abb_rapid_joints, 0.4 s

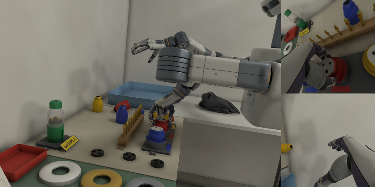R joints 85 72 -67 118 53 -49 3, 611 -305 1093, 68 -26 -68, 63 68 37, 96, tips 15 -12 123, 21 106 124, 4 106 125, -13 107 122, -28 104 102. L joints 93 9 -103 115 57 -98 125, 449 -26 844, 0 0 -100, -95 -31 0, 50, tips 14 -15 124, 24 -80 125, 5 -80 125, -10 -42 56, -22 -42 51. Torso joints 601. Camera 374 938 1171, 17 -96 -21, -98 -20 9
T_ROB_R: MoveAbsJ [85.3,72.0,-66.6,117.6,53.1,-49.4,3.3], vmax, fine, tool0;
T_ROB_R: g_MoveTo 96.0;
T_ROB_R: Set_thumb [15.0,-12.1,123.1];
T_ROB_R: Set_index [21.1,105.7,124.2];
T_ROB_R: Set_middle [3.9,106.3,125.3];
T_ROB_R: Set_ring [-12.5,106.7,121.6];
T_ROB_R: Set_little [-28.1,104.4,102.2];
T_ROB_L: MoveAbsJ [92.7,9.4,-103.5,114.8,56.5,-98.4,124.8], vmax, fine, tool0;
T_ROB_L: g_MoveTo 50.1;
T_ROB_L: Set_thumb [14.0,-14.8,124.3];
T_ROB_L: Set_index [23.5,-80.2,125.2];
T_ROB_L: Set_middle [5.0,-79.6,125.0];
T_ROB_L: Set_ring [-9.7,-42.1,56.0];
T_ROB_L: Set_little [-21.9,-42.0,50.9];
Set_torso [600.6];

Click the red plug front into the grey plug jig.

T_ROB_R: MoveAbsJ [86.1,73.0,-65.7,113.7,71.4,-62.0,8.0], vmax, fine, tool0;
T_ROB_R: Set_thumb [14.9,-12.0,123.1];
T_ROB_R: Set_ring [-12.6,106.7,121.6];
T_ROB_L: MoveAbsJ [92.8,9.5,-103.1,114.9,57.0,-98.4,124.6], vmax, fine, tool0;
T_ROB_L: g_MoveTo 35.1;
T_ROB_L: Set_thumb [20.9,-68.5,101.2];
T_ROB_L: Set_index [21.5,-51.4,118.2];
T_ROB_L: Set_middle [5.1,-53.0,116.1];
T_ROB_L: Set_ring [-9.8,-42.3,55.8];
T_ROB_L: Set_little [-21.6,-42.0,50.8];
